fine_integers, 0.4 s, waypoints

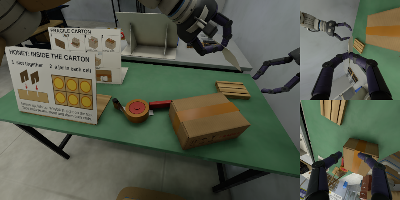R 530 -337 201, 17 44 -88, -87 -35 -34, 40, tips 0 -29 146, 0 28 147. L 479 -127 343, 30 -76 -57, -21 53 -82, 0, tips 0 3 144, 0 -7 145. Base. Camera 115 10 485, 68 11 -72, 16 -99 0
52996,-33712,20089,-22495,14177,1204,3988,0,-2856,14626,0,2792,14692,47927,-12659,34315,-4911,25940,-13538,0,0,326,14424,0,-742,14490,0,0,0

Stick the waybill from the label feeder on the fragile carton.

54711,-26521,19904,-22496,14185,1218,4012,0,-2899,14606,0,2804,14708,48128,-13214,24646,-4936,25884,-13626,0,0,-1545,13312,0,2114,12770,-39,-71,-7
